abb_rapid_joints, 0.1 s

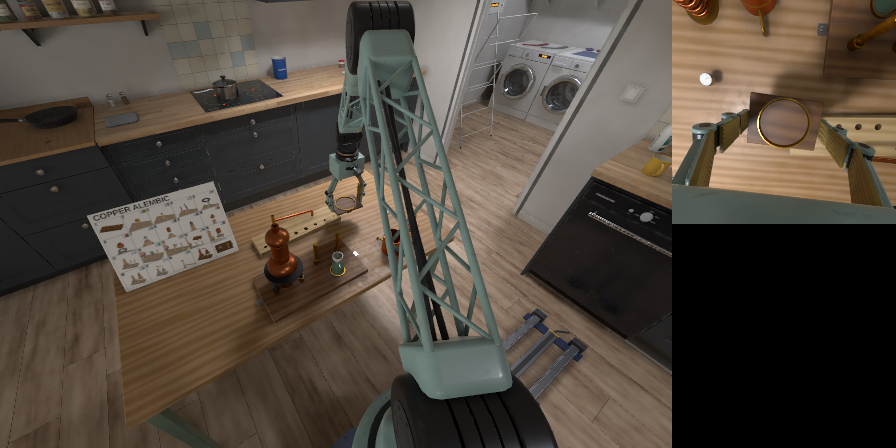R joints 26 59 82 0 37 -20, 853 -407 110, 2 -1 -100, 11 99 -1, 129. Torso joints 223. Base. Camera 50 165 898, 61 -40 -68, -54 -84 0
MoveAbsJ [26.3,59.0,82.3,0.0,37.2,-20.0], vmax, fine, tool0;
g_MoveTo 128.9;
Set_torso [222.6];
Set_base [0.0,0.0,0.0];

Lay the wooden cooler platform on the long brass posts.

MoveAbsJ [24.9,55.2,88.7,0.3,36.0,-19.9], vmax, fine, tool0;
g_MoveTo 119.4;
Set_base [0.0,0.2,0.0];
